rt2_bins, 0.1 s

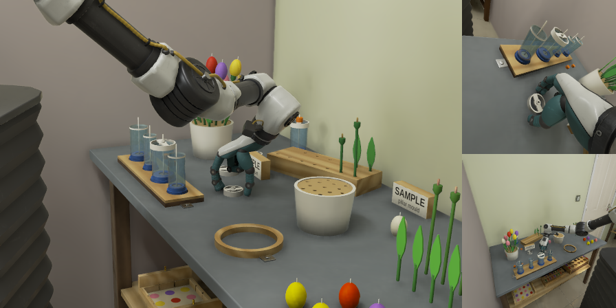R 420 -468 16, 0 0 -100, 45 90 0, 57, tips 15 10 124, 23 83 126, 6 83 125, -10 40 66, -21 39 59. Base. Camera -1010 -578 523, 96 8 -29, 9 -100 1

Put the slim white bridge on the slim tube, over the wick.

0 128 128 128 128 128 128 109 128 130 128 128 126 128 129 125 128 128 128 128 128 128 128 128 128 128
